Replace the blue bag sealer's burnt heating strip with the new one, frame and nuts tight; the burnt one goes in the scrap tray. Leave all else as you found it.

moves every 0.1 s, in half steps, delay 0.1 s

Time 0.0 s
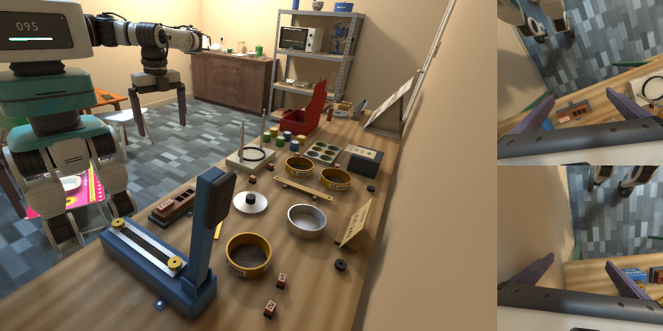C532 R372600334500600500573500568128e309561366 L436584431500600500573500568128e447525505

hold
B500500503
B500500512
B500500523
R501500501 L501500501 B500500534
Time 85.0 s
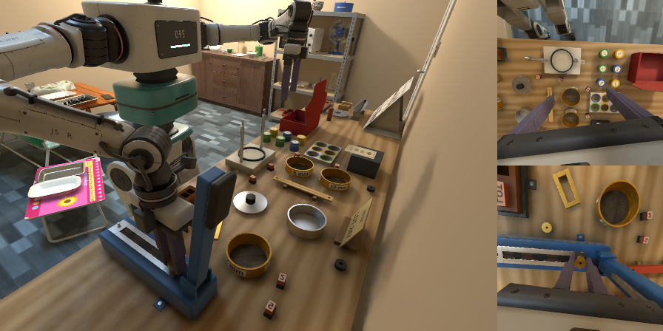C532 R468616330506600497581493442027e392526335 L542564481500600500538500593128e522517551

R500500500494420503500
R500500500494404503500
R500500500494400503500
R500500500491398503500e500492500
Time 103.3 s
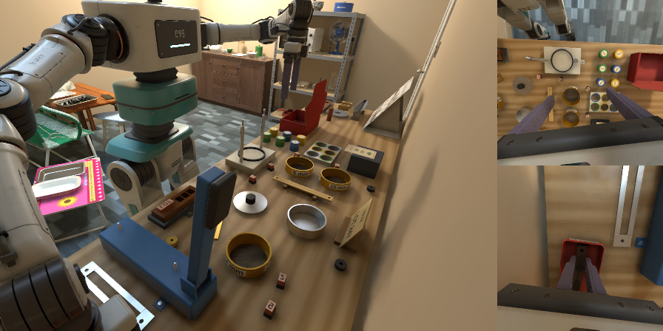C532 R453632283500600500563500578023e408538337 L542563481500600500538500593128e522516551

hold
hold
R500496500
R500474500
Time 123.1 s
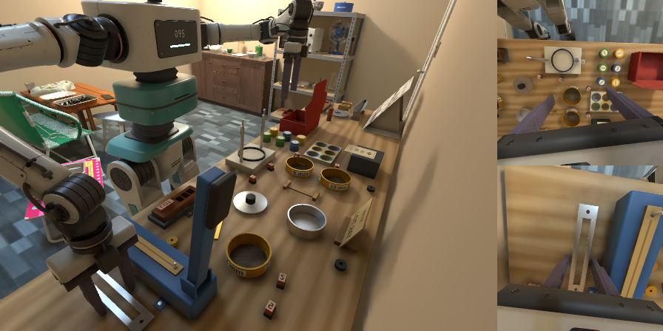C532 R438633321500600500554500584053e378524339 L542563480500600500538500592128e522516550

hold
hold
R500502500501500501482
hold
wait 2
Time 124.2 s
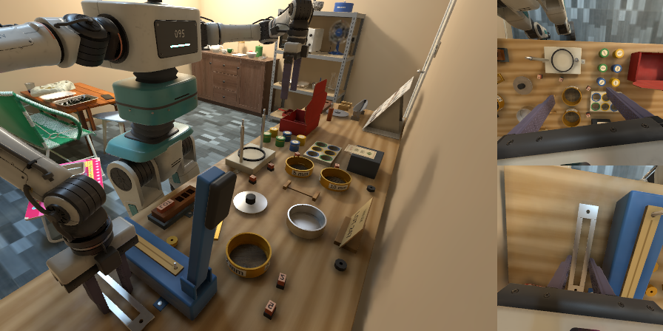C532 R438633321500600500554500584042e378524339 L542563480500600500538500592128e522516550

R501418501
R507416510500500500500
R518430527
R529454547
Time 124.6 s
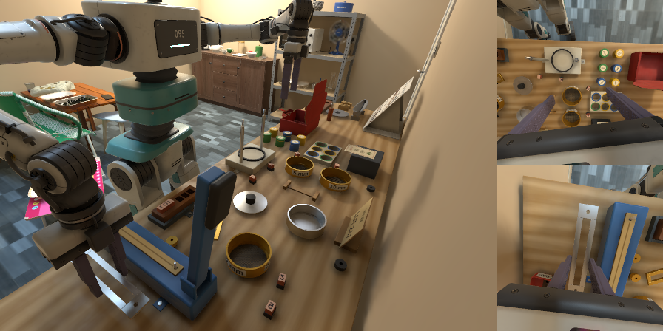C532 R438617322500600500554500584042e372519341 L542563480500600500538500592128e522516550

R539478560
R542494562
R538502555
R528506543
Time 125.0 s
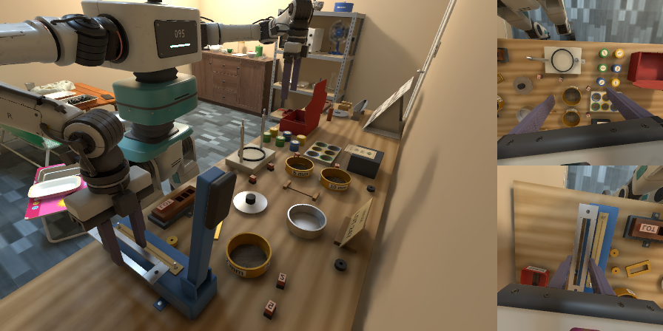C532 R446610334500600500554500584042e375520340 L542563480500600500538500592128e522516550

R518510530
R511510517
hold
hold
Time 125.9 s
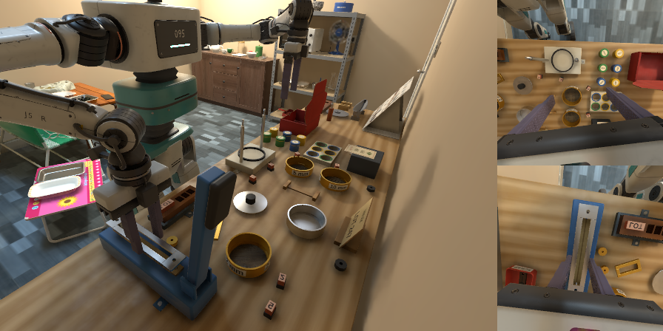C532 R451613341500600500554500584042e379523338 L542563480500600500538500592128e522516550

R500506500
R500508500
R500508500
R501508501
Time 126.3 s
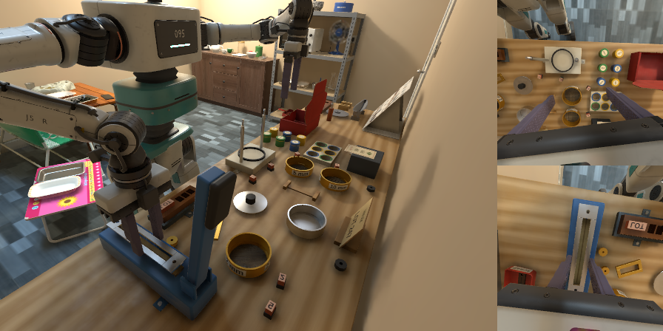C532 R451614341500600500554500584042e379523338 L542563480500600500538500592128e522516550

R501508501
R500508500
R499508501
R499508501
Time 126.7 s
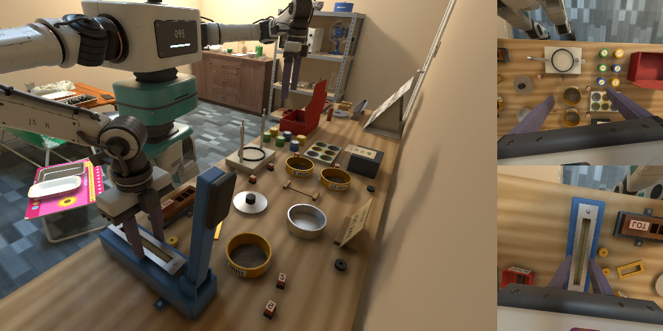C532 R451616341500600500554500584042e380524338 L542563480500600500538500592128e522516550

R500508500
R500508500
hold
R500502500
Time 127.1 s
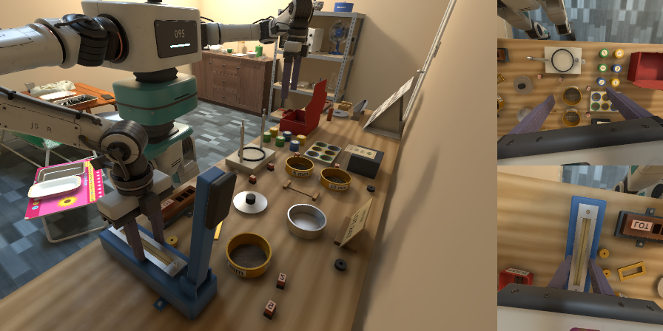C532 R451618341500600500554500584042e381525338 L542563480500600500538500592128e522516550

hold
hold
R500500500
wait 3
R500500500500500500510
hold
R500492500
R503472500
R506460503500494500500
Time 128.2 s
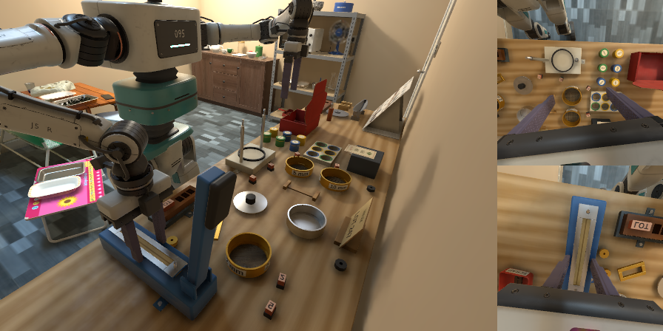C532 R451618341500600500554500584052e380524338 L542563480500600500538500592128e522516550

R514468509500478500492
R520482511500462500500
R524492513500448500500
R528498517500436500500
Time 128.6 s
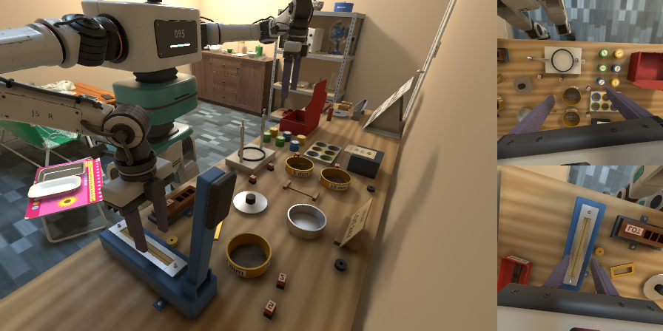C532 R454611343500600500540500592044e381524338 L542563480500600500538500592128e522516550

R537500520500424500500
R542500523500414500500
R544500524500410500500
R541500524500412500500
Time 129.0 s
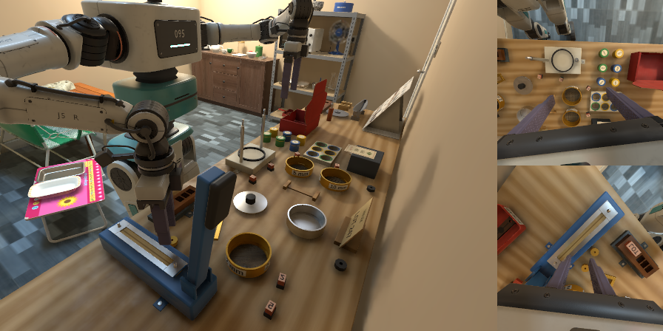C532 R461610347500600500484500599044e389528336 L542563480500600500538500592128e522516550

R535504519499416499500
R531512517499424499500e534506497
R530526519500440500500e535512499
R528538514500458500500
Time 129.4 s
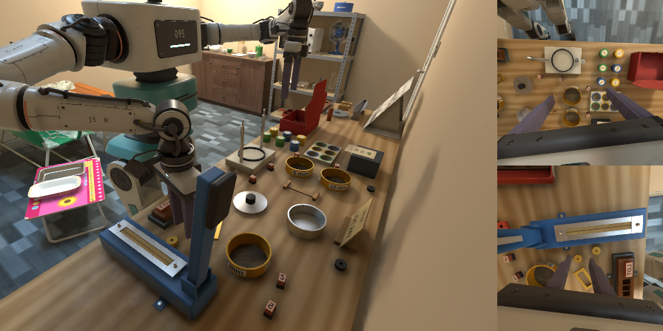C532 R469612352500600500428500569044e397532335 L542563480500600500538500592128e522516550

R515552510500480500500
R506554503 L500498500
R501542501
R501526501
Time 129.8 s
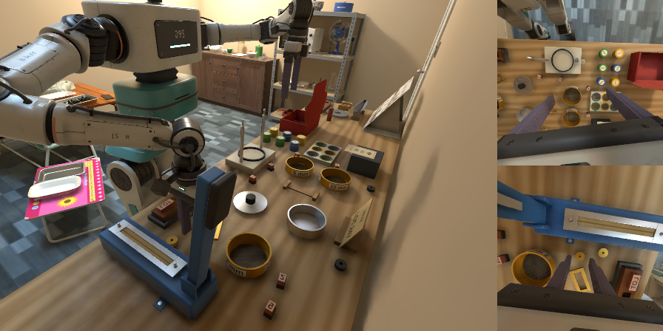C532 R473622354500600500416500554044e403536336 L542562480500600500538500592128e522516550

hold
R499502499
hold
hold
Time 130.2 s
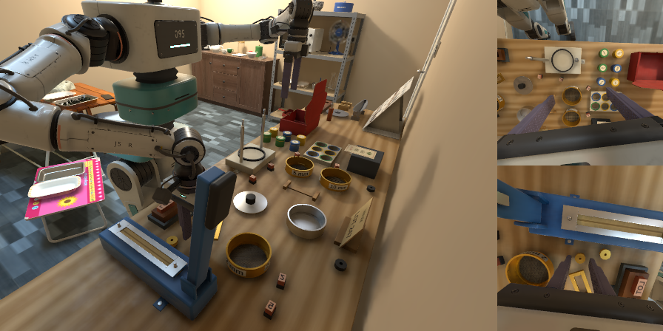C532 R474626354500600500416500554044e403538336 L542562480500600500538500592128e522516550

R500518500500498500500
R500536500
R499536501
R501526501
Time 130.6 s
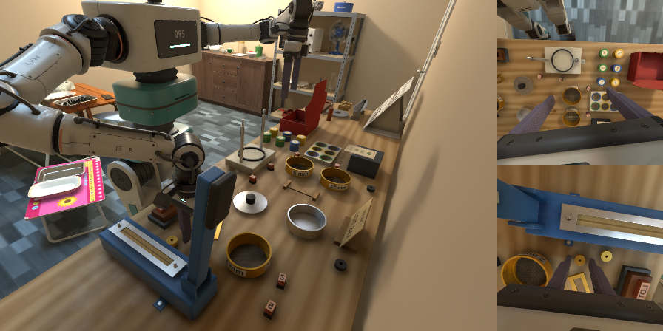C532 R473630354500600500416500554044e404539337 L542562480500600500538500592128e522516550

R500514500
hold
hold
hold
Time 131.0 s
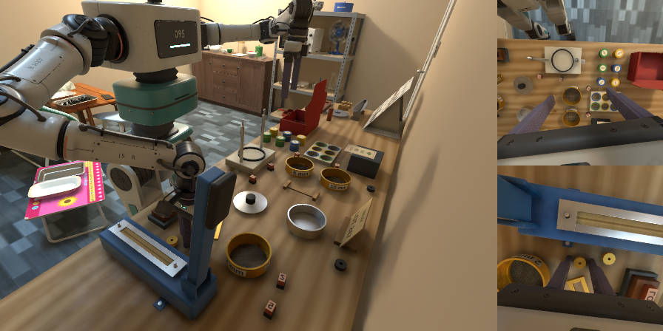C532 R473633354500600500416500554044e405540337 L542562480500600500538500592128e522516550

R500500500500500500478
hold
hold
hold
hold
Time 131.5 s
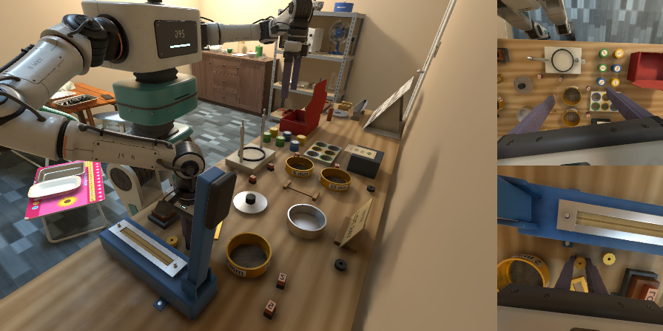C532 R473633354500600500416500554026e405540337 L542562480500600500538500592128e522516550

hold
R500486500
R500464500
R501444501
R501428501
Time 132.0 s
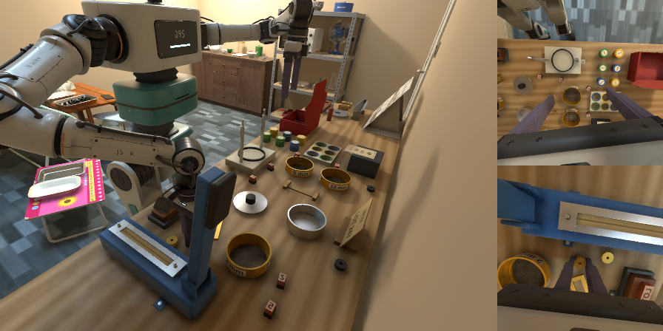C532 R473630354500600500416500554026e404539337 L542562480500600500538500592128e522516550

R499426499500502500500
R496432496500504500500
R490450482501514501500
R483474457501534501500
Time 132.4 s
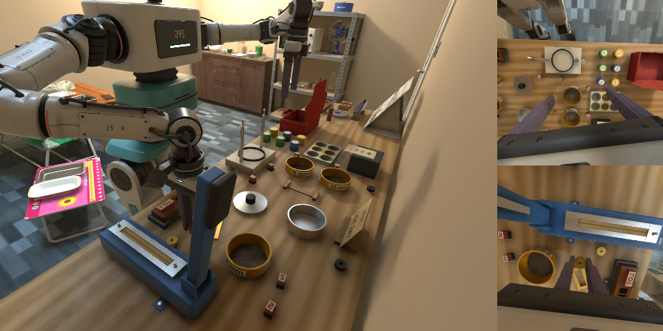C532 R473614354501600499416501555026e401534336 L542562480500600500538500592128e522516550

R481492435500550500500
R483498421500558500500
R489500426500558500500
R493502442497552500500
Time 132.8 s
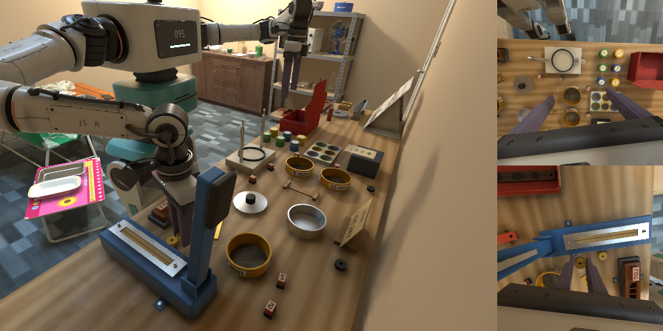C532 R469610341500600500440500580026e395531336 L542562480500600500538500592128e522516550

R495506460497536500500
R496510473e500494500
R497510483500502500500
hold
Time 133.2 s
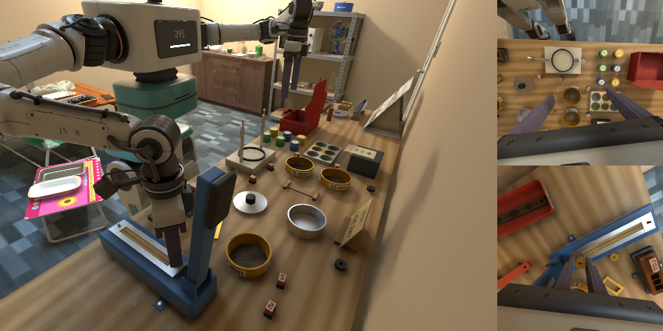C532 R468612331500600500464500593026e394530336 L542562480500600500538500592128e522516550

hold
hold
hold
R500502500
R500504500
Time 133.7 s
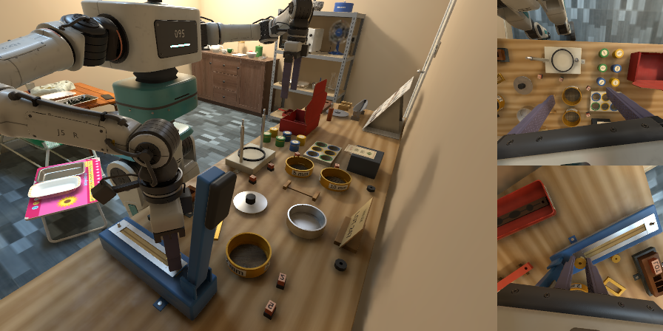C532 R468612330500600499464501593026e394530336 L542562480500600500538500592128e522516550

R501506501
R501508501
R499510501
R499510501
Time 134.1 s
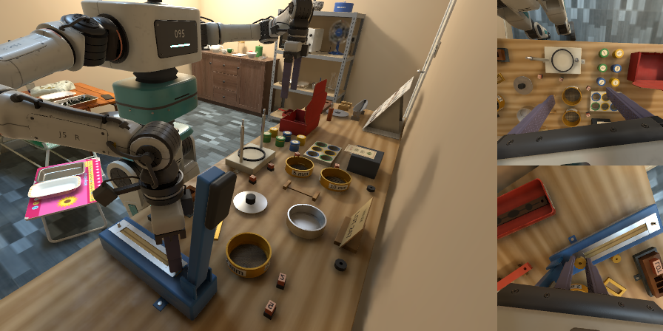C532 R468614330500600499464501593026e395530336 L542562480500600500538500592128e522516550

R500508500
R500508500
R500508500
hold
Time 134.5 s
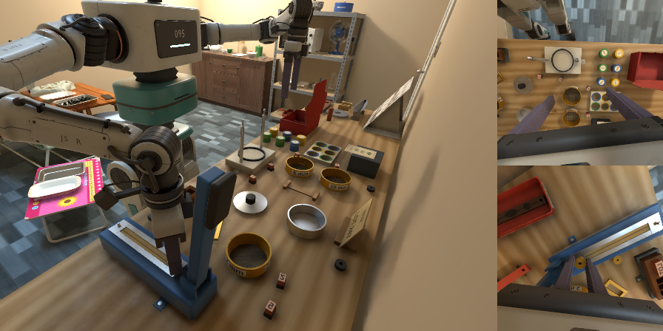C532 R468616330500600500464500593026e395531336 L542562480500600500538500592128e522516550

hold
R500502500500542500500
R500502500500584500500
R500502500501598499500
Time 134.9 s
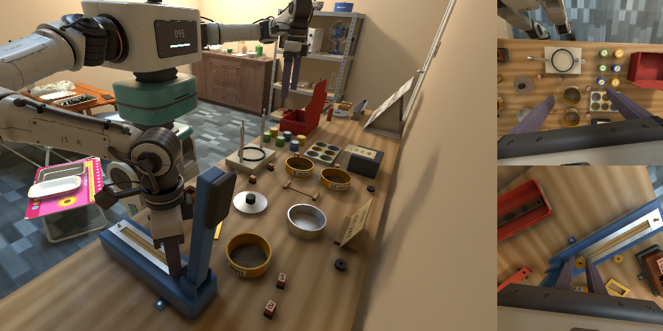C532 R468616330500600499476501597026e395531336 L542562480500600500538500592128e522516550

R500502500501598499500
R500502500500598497500
R500502500499598496500
R500502500499598493500
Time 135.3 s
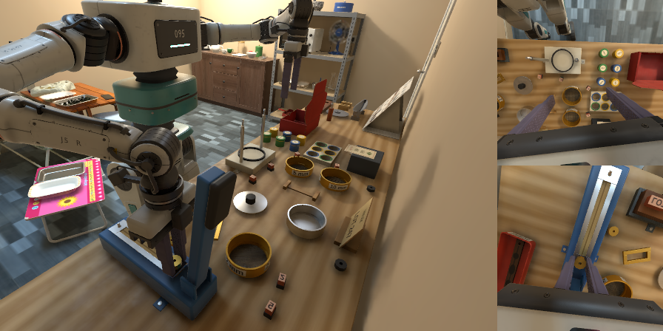C532 R468616330501600499548500587026e394532336 L542562480500600500538500592128e522516550

R500502500500598492500
R500502500501598493500e490490501
R500500500503598492500
R500500500504594493500
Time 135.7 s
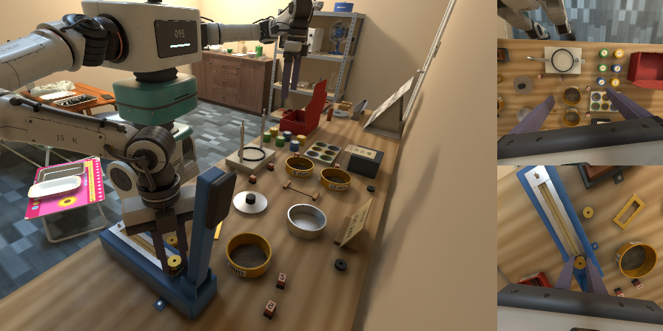C532 R468616330504600496595497531027e392531336 L542562480500600500538500592128e522516550

R500500500506590494500
R500500500506590494500
R500500500506590494500
R500500500504588496500
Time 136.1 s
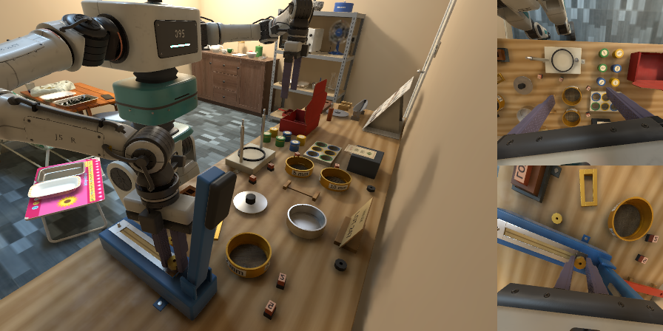C532 R468616330505600496592494461027e392531336 L542562480500600500538500592128e522516550

R500500500504588496500
R500500500504588496500
R500500500504582496500
R500500500503550497500
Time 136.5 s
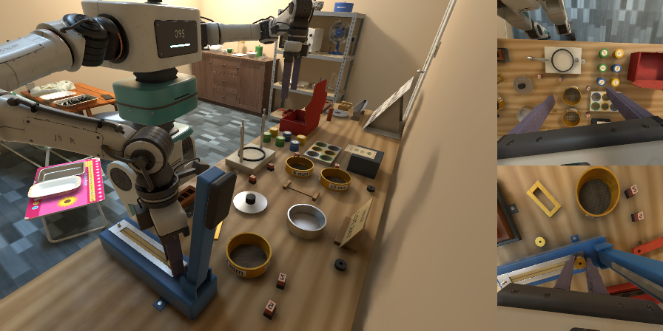C532 R468616330505600497547495412027e391531336 L542562480500600500538500592128e522516550

hold
R499500501499502499500
hold
hold
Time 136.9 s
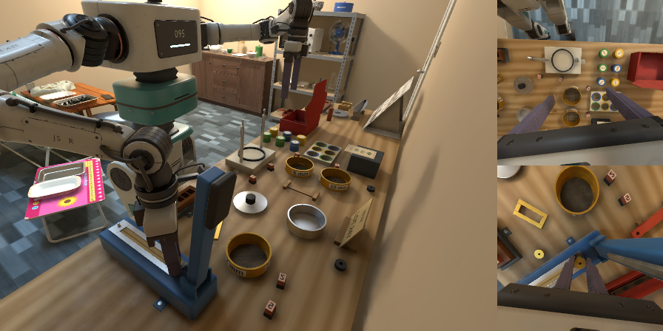C532 R468616330506600497526495404027e391531336 L542562480500600500538500592128e522516550

R500500500499500501510
hold
hold
hold
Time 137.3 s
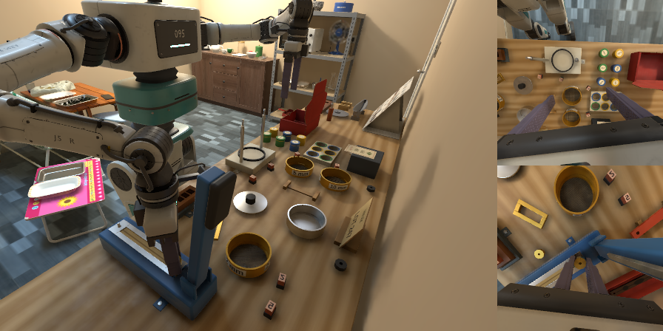C532 R468616330505600497526495404027e391532336 L542562480500600500538500592128e522516550

hold
hold
hold
hold
R500500500500492500500
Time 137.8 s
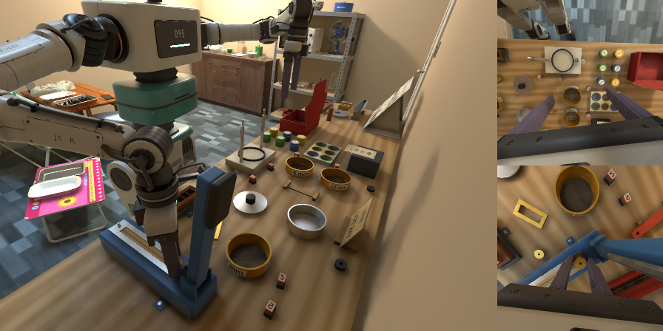C532 R468616330506600496526495404037e391532336 L542562480500600500538500592128e522516550

R500500500499454501500
R500500500494414503500e501492499
R500500500494396503500
R500498500494392503500
